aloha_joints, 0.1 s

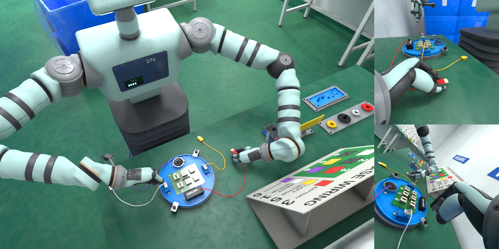R joints 83 77 -87 124 -77 10 153, 453 -92 120, 15 38 -91, 31 86 41, 0, tips 18 37 68, 15 39 104, 5 36 62. L joints 67 61 -78 78 -67 93 97, 415 218 11, -69 -9 -72, -13 99 0, 6, tips 13 -25 105, 13 -50 106, 5 -37 63. Torso joints 189. Base. Camera 774 -98 771, -59 22 -78, 42 91 -6
[1.168, 1.072, -1.355, 1.363, -1.172, 1.621, 1.696, 0.08, 0.013, -0.025, 0.105, 0.013, -0.050, 0.106, 0.005, -0.037, 0.063, 1.446, 1.348, -1.523, 2.160, -1.351, 0.168, 2.672, 0.00, 0.018, 0.037, 0.068, 0.015, 0.039, 0.104, 0.005, 0.036, 0.062, 0.189, 0.000, 0.000, 0.000]

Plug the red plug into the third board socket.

[1.166, 1.072, -1.356, 1.362, -1.174, 1.619, 1.695, 0.00, 0.014, -0.037, 0.101, 0.015, -0.038, 0.101, 0.005, -0.037, 0.060, 1.447, 1.347, -1.524, 2.160, -1.352, 0.168, 2.673, 0.00, 0.019, 0.038, 0.068, 0.014, 0.040, 0.105, 0.006, 0.036, 0.062, 0.189, 0.000, 0.000, 0.000]
